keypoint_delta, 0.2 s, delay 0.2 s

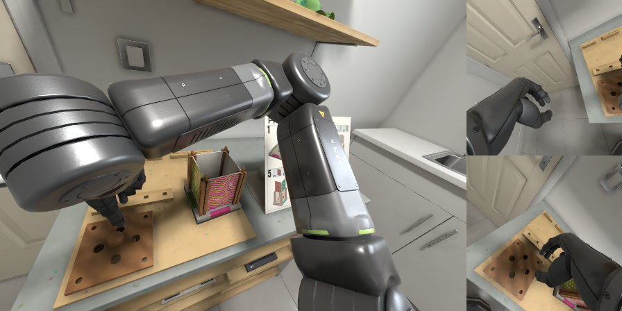R -162 274 179, 5 100 1, -54 2 84, 33, tips 15 23 124, 23 71 125, 7 71 125, -10 40 66, -22 39 60. L -327 168 26, 0 100 0, 71 0 -70, 15, tips 15 -32 124, 24 -61 125, 6 -62 125, -10 -40 66, -21 -39 59. Base. Head -46 24. Camera 400, 10 55 83, 98 -18 0

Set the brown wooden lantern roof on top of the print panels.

R488552488479500498498498498t500500500i500500500m500500500l501500499 L500500500t500500500i500500500m500500500r500500500l500499499 B500500500
